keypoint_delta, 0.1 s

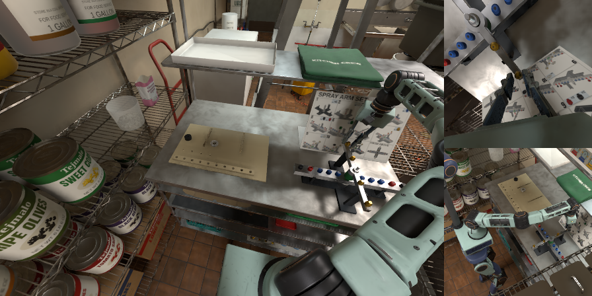R 578 531 514, 1 100 4, -81 -2 58, 25. Base. Camera 677, 0 75 66, 100 0 0

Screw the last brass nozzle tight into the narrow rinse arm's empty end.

R500500500480499514519500486 B500500500
